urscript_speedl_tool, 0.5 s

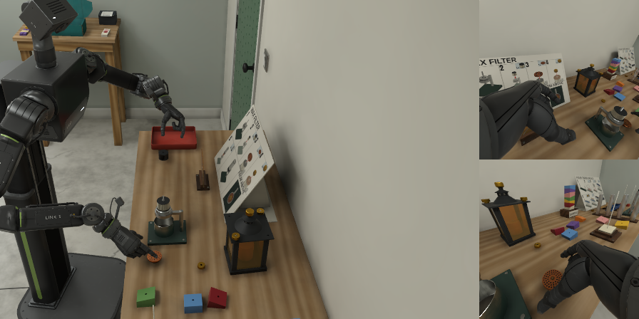R -219 1036 1017, 54 74 41, 60 0 -80, 59, tips 13 -10 103, 13 88 104, 5 37 63, -9 34 56, -18 33 50. L -183 844 1391, -6 71 -70, -100 0 8, 37, tips 12 -5 105, 13 -73 106, 6 -37 62, -8 -33 55, -18 -32 50. Base. Camera 1096, 4 56 83, 100 -7 0

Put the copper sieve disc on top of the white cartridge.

speedl(in_tool([-0.029, 0.013, 0.059, 0.00, 0.00, 0.00]), a=5) # right
rq_move(127) # right
set_thumb([0.000, 0.014, 0.001]) # right
set_index([0.000, -0.021, 0.002]) # right
set_middle([0.000, 0.000, 0.000]) # right
set_ring([0.000, 0.000, 0.000]) # right
set_little([0.000, 0.000, 0.000]) # right
speedl(in_tool([0.000, 0.000, 0.000, 0.00, 0.00, 0.00]), a=5) # left
rq_move(137) # left
set_thumb([0.000, 0.000, 0.000]) # left
set_index([0.000, 0.000, 0.000]) # left
set_middle([0.000, 0.000, 0.000]) # left
set_ring([0.000, 0.000, 0.000]) # left
set_little([0.000, 0.000, 0.000]) # left
set_base([0.000, 0.000, 0.000])
